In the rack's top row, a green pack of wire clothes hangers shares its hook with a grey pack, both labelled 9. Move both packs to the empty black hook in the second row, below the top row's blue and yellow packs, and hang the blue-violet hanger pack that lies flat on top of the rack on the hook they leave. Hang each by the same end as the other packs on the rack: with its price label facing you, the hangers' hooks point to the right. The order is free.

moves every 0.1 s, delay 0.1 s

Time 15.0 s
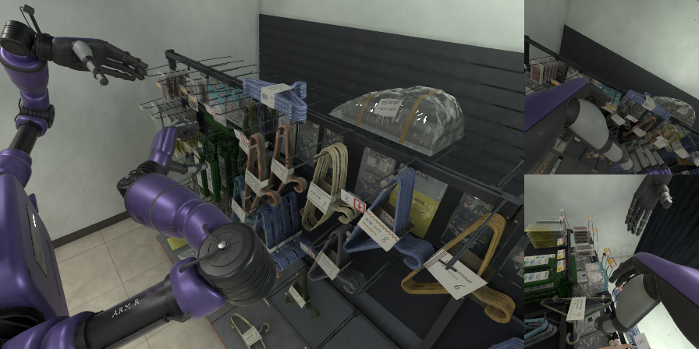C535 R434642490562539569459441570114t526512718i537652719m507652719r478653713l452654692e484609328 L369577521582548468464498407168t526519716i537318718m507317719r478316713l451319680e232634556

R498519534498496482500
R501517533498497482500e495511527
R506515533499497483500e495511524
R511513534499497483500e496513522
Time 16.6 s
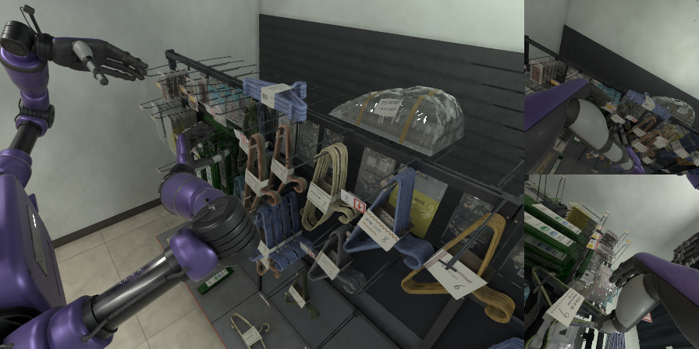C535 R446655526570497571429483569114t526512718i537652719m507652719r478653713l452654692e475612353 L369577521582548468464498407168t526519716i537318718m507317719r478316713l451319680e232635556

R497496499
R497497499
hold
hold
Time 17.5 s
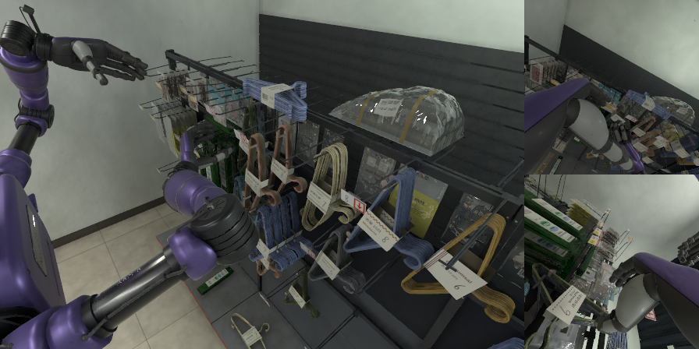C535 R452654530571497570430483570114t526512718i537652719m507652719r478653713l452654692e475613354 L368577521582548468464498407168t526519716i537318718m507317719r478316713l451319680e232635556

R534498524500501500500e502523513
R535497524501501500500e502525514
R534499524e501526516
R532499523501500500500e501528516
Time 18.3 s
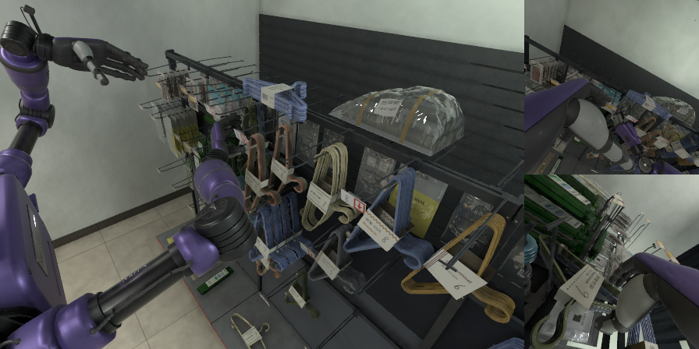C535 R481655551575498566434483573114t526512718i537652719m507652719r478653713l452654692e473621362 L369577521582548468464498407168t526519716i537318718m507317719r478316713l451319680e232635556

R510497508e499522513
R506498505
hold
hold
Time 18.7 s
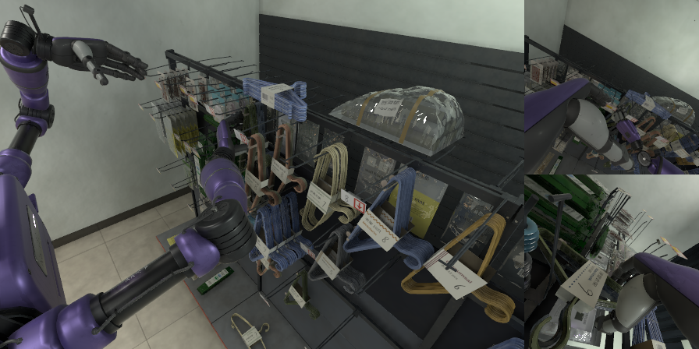C535 R486654555574497567434482573114t526512718i537652719m507652719r478653713l452654692e473624364 L369577521582548468464498407168t526519716i537318718m507317719r478316713l451319680e232634556

hold
hold
hold
R497498499
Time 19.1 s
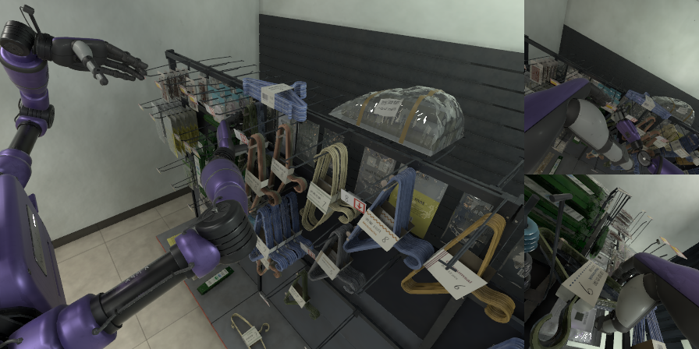C535 R485654555574497567434482572114t526512718i537652719m507652719r478653713l452654692e474624363 L369577521582548468464498407168t526519716i537318718m507317719r478316713l451319680e232635556

hold
hold
hold
hold
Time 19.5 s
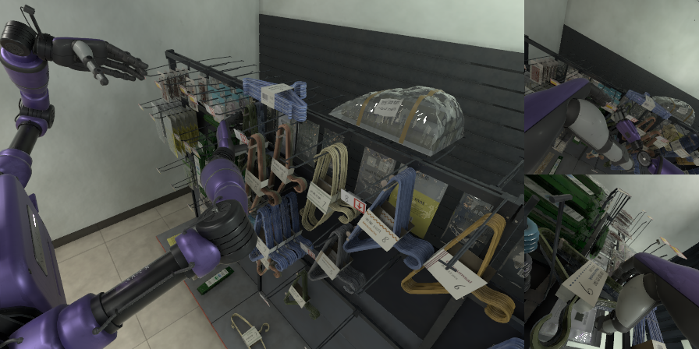C535 R485655555574497567433482572114t526512718i537652719m507652719r478653713l452654692e474624363 L369577521582548468464498407168t526519716i537318718m507317719r478316713l451319680e232635556

hold
Rt500505500i500495500m500495500r500495500l499498499
hold
Rt500505500i501500500m500495500r500495500l500498499
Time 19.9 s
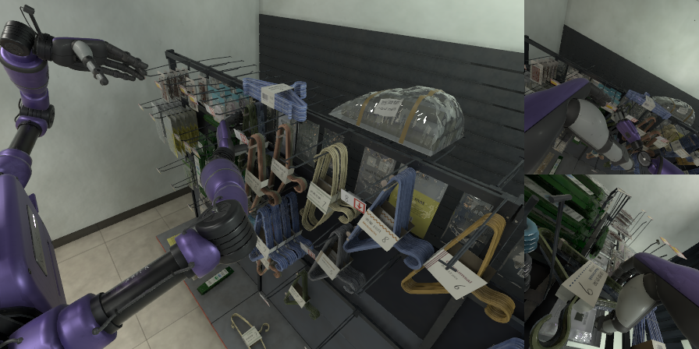C535 R485655555574497567433482572112t526513718i537651719m507651719r478652713l452654692e474624363 L369577521582548468464498407168t526519716i537318718m507317719r478316713l451319680e232635556

Rt500504500i500502500m500495500r500495500l500496500
Rt500504500m500495500r500495500l500494500
R497498499t500504500m500499500r500495500l500495500
Rt500504500i500501500m500501500r500501500l500495500
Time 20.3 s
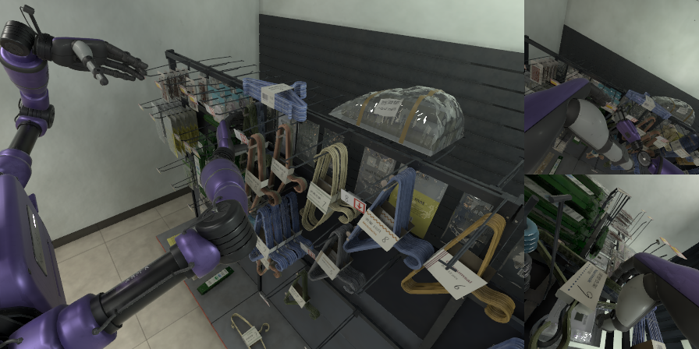C535 R485654555574497567433482572103t527519718i537650719m507645719r478645713l452648691e474624363 L369577521582548468464498407168t526519716i537318718m507317719r478316713l451319680e232635556

Rt500504500r500502500l500495500
Rt500504500l500495500
Rt499504500l500495500
Rt499504500l500501500
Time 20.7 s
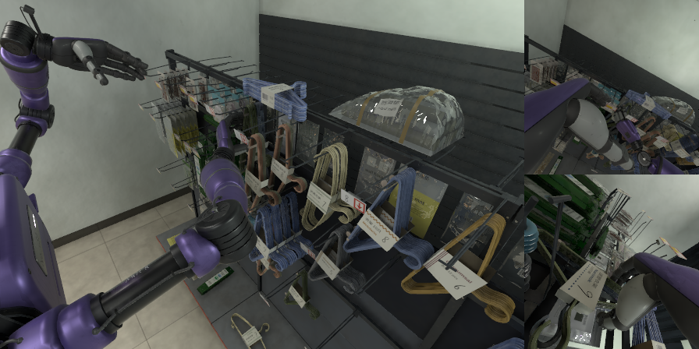C535 R485654555574497567433482572099t527524718i537651719m507646719r478646713l452641691e474624364 L369577521582548468464498407168t526519716i537318718m507317719r478316713l451319680e232635556

Rt500503500
Rt500503500
Rt500503500
hold
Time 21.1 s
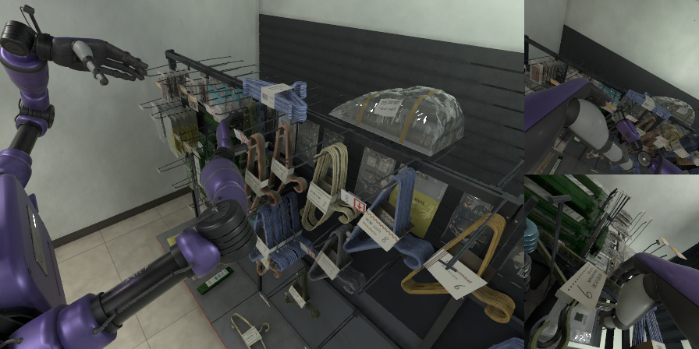C535 R485655555574497567433482572095t526527718i537651719m507646719r478646713l452642691e474624364 L369577521582548468464498407168t526519716i537318718m507317719r478316713l451319680e232635556

Rt500502500
Rt500502500
Rt500502500
Rt500497500l500504500
Rt500505499i500496500m500497499r500499500
Rt501516498i500490500m500494499r500498500l500503500
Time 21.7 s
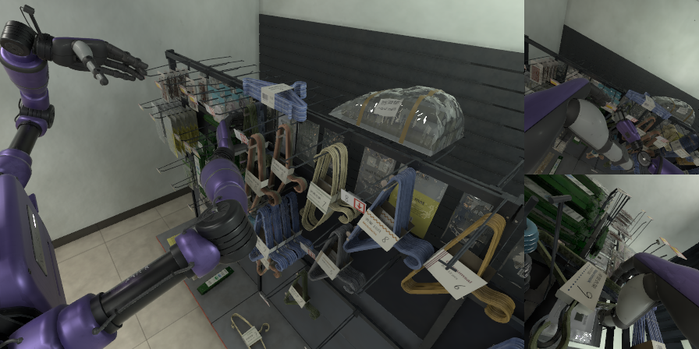C535 R485655555574497567433482572092t527531718i537651719m507646719r478646713l452643691e474624363 L369577521582548468464498407168t526519716i537318718m507317719r478316713l451319680e232635556

Rt502528495i500484500m500492499r500496500
Rt502526495i500486499m500492499r500496500l500499500
Rt501527495i499484499m500487499r500495500l500498500
Rt501526495
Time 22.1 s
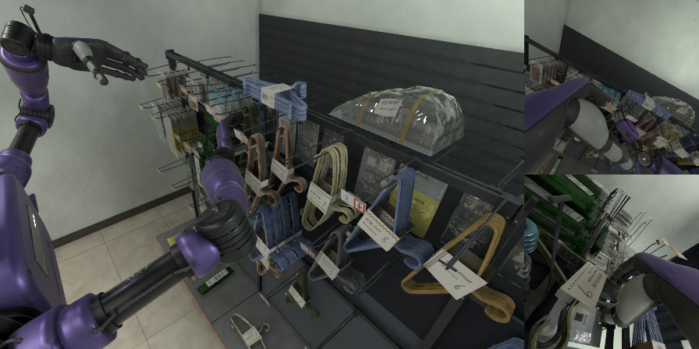C535 R485654555574497567433482572079t527539717i537644720m507644719r478644713l452646691e474624364 L369577521582548468464498407168t526519716i537318718m507317719r478316713l451319680e232635556

Rt501526494i500484498m500486498r500495499l500498500
Rt501527494i500484499r500495499
Rt500528494i500484499m501487498l500498500
R497497498
R494494498r501495500l500498500
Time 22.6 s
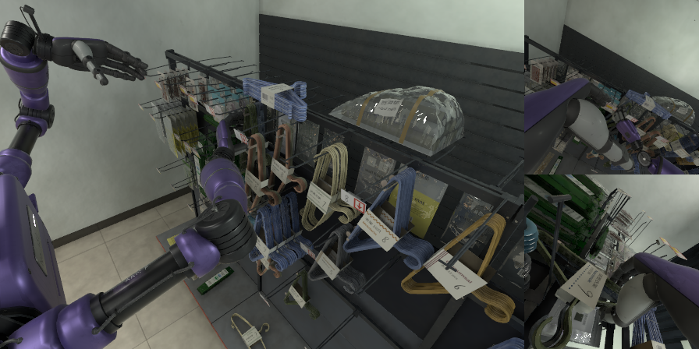C535 R485654555574497567433482572075t528540717i536641719m507641719r478642712l452643691e474624364 L369577521582548468464498407168t526519716i537318718m507317719r478316713l451319680e232635556

R487491495
R479489488t500528493i500485498m500487498r500495500l500498500
R470490480e499496500
R464493474t499527493i500484498m500488498r500496500l500498500e499493498
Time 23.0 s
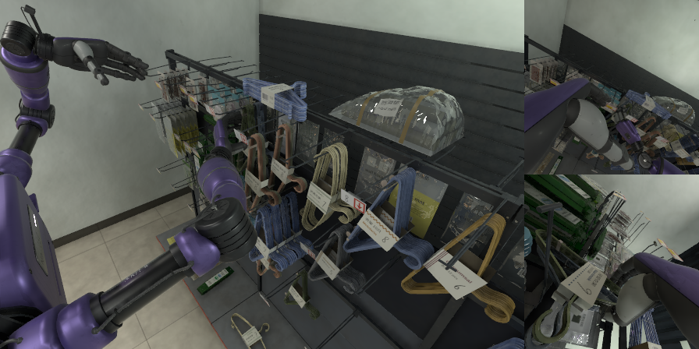C535 R481653553574497567433482572070t528543717i537639719m507638719r478638713l452641691e473622362 L369577522581548467464498407168t526519716i537318718m507317719r478316713l451319680e232635556

R466495474e499495498
R472498478e499499500
R482498487t498527493r500496499l500498500e499503504
R492498495e499506506
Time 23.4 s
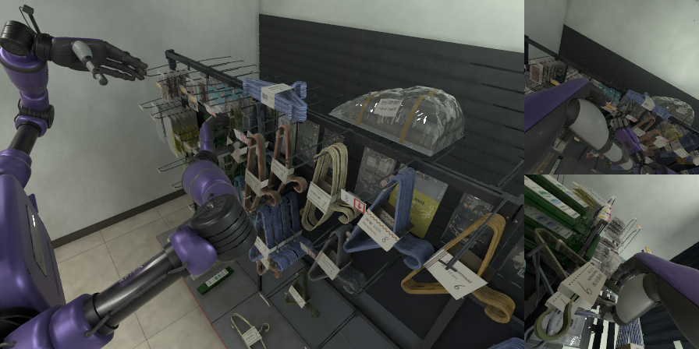C535 R467651542573497568433482572068t528544717i537638719m507637719r478636713l452639691e474615358 L368577521582548468464498407168t526519716i537318718m507317719r478316713l451319680e232635556

hold
Rt498528493i500485498m500489498l500498500
hold
R494496494500499500500
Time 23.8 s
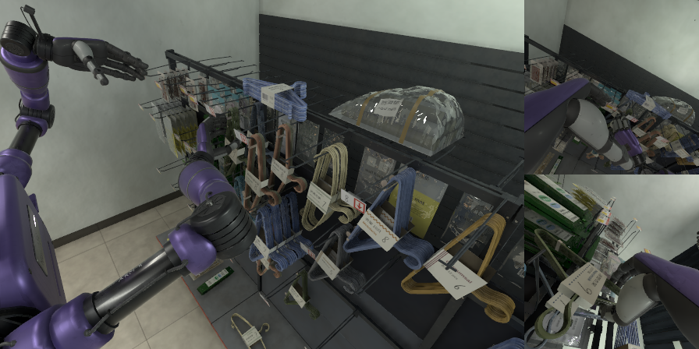C535 R466652541574497567433482572067t528544717i537637719m507636719r478636712l452637691e473614358 L369577521582548468464498407168t526519716i537318718m507317719r478316713l451319680e232635556

R487495488499498499500l500498500
R482493484498497498500
R480492482498497498500e502497494
R479493481e501497496
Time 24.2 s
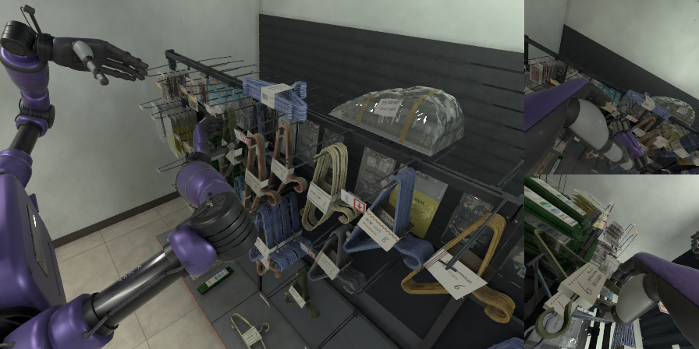C535 R461651538572497570431484571066t528544717i537637719m507636719r478635712l452635691e474612355 L369577521582548467464498407168t526519716i537318718m507317719r478316713l451319680e232635556

R477494482e500498499
R476494482500500500500e499498500
R474494480t497528492m501489498e498497501
R471495477e498497501
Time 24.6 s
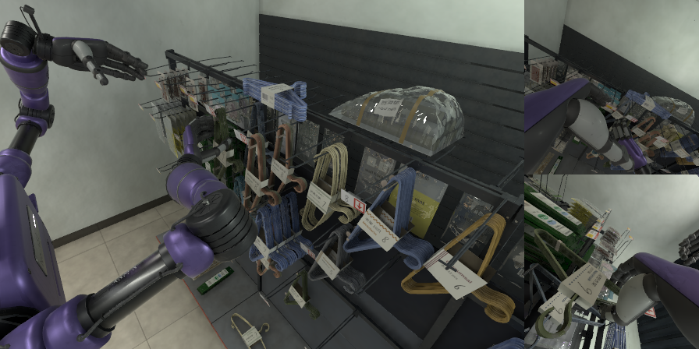C535 R452648530570497571429485569066t528544717i537637719m507636719r478635712l452634691e473606351 L369577521582548468464498407168t526519716i537318718m507317719r478316713l451319680e232635556

R467496474e497497502
R465500470500501501500e499499500
R467502465500500501500e503502496
R483507461501499503500e514513485
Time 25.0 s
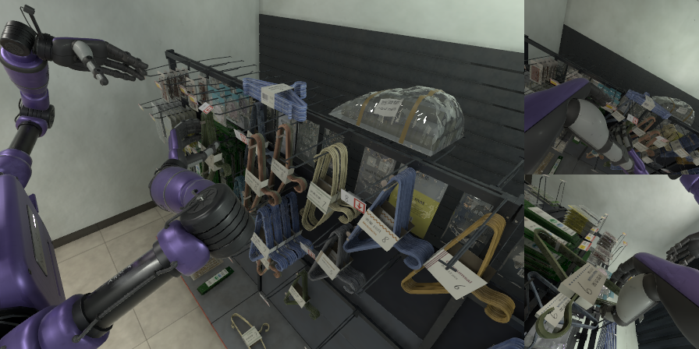C535 R439648519570498572429485569066t528545717i537637719m507636719r478636712l452634691e472602349 L369577521581548467464498407168t526519716i537318718m507317719r478316713l451319680e232635556

R506514458503499507500e528530471
R525520456504499510500e537544458
R532522456505498511500e537549451
R532522457505498511500e532549449
